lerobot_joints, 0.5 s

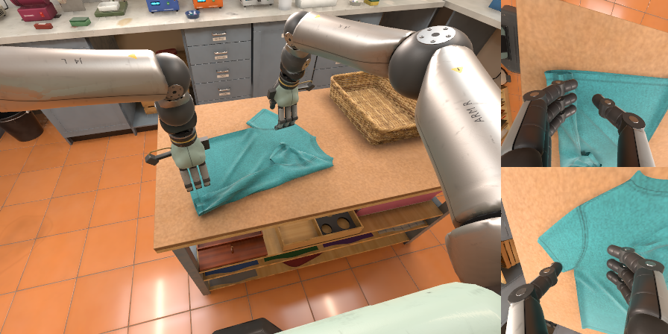R joints 100 25 -112 53 -66 12 -67, 752 -265 88, 25 4 -97, -95 -15 -25, 69, tips 0 -44 145, 23 43 147, 0 43 147, -23 43 147. L joints 107 11 -115 88 -69 18 -5, 550 38 76, -1 0 -100, 99 15 -1, 23, tips 0 21 145, 23 -19 146, 0 -19 146, -23 -19 147. Torso joints 665. Base. Camera 132 -19 588, 63 -15 -76, -23 -97 0
{"right_j1.pos": 99.6, "right_j2.pos": 24.6, "right_j3.pos": -112.5, "right_j4.pos": 53.0, "right_j5.pos": -66.0, "right_j6.pos": 12.3, "right_j7.pos": -67.0, "right_grip.pos": 55, "right_thumb_x.pos": 0.0, "right_thumb_y.pos": -44.3, "right_thumb_z.pos": 144.9, "right_index_x.pos": 23.0, "right_index_y.pos": 42.7, "right_index_z.pos": 146.8, "right_middle_x.pos": 0.0, "right_middle_y.pos": 42.6, "right_middle_z.pos": 146.5, "right_ring_x.pos": -23.0, "right_ring_y.pos": 42.7, "right_ring_z.pos": 146.7, "left_j1.pos": 107.4, "left_j2.pos": 10.9, "left_j3.pos": -114.9, "left_j4.pos": 88.3, "left_j5.pos": -69.2, "left_j6.pos": 17.8, "left_j7.pos": -4.5, "left_grip.pos": 18, "left_thumb_x.pos": 0.0, "left_thumb_y.pos": 21.1, "left_thumb_z.pos": 145.1, "left_index_x.pos": 23.0, "left_index_y.pos": -19.1, "left_index_z.pos": 146.2, "left_middle_x.pos": 0.0, "left_middle_y.pos": -19.5, "left_middle_z.pos": 146.1, "left_ring_x.pos": -23.0, "left_ring_y.pos": -19.2, "left_ring_z.pos": 146.6, "t1.pos": 665.1, "forward.pos": 0.0, "left.pos": 0.0, "turn_left.pos": 0.0}

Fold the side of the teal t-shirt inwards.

{"right_j1.pos": 99.3, "right_j2.pos": 24.1, "right_j3.pos": -112.7, "right_j4.pos": 52.0, "right_j5.pos": -65.7, "right_j6.pos": 12.5, "right_j7.pos": -67.4, "right_grip.pos": 55, "right_thumb_x.pos": 0.0, "right_thumb_y.pos": -44.7, "right_thumb_z.pos": 144.9, "right_index_x.pos": 23.0, "right_index_y.pos": 42.2, "right_index_z.pos": 146.8, "right_middle_x.pos": 0.0, "right_middle_y.pos": 42.2, "right_middle_z.pos": 146.5, "right_ring_x.pos": -23.0, "right_ring_y.pos": 43.0, "right_ring_z.pos": 146.7, "left_j1.pos": 107.2, "left_j2.pos": 10.7, "left_j3.pos": -115.1, "left_j4.pos": 87.5, "left_j5.pos": -69.1, "left_j6.pos": 18.1, "left_j7.pos": -5.0, "left_grip.pos": 18, "left_thumb_x.pos": 0.0, "left_thumb_y.pos": 21.0, "left_thumb_z.pos": 145.2, "left_index_x.pos": 23.0, "left_index_y.pos": -19.8, "left_index_z.pos": 146.3, "left_middle_x.pos": 0.0, "left_middle_y.pos": -19.6, "left_middle_z.pos": 146.1, "left_ring_x.pos": -23.0, "left_ring_y.pos": -19.3, "left_ring_z.pos": 146.5, "t1.pos": 665.1, "forward.pos": 53.7, "left.pos": -38.9, "turn_left.pos": 3.9}
